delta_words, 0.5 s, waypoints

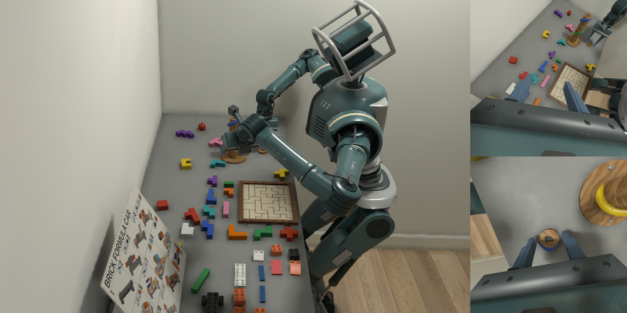R 153 1105 2001, 0 98 -18, -100 1 1, 53. L 23 829 1477, -23 71 67, 94 0 33, 62. Base. Camera 1135, 2 50 87, 100 -3 0

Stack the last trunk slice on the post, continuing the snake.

R down 16 tipaway 0 L right 0
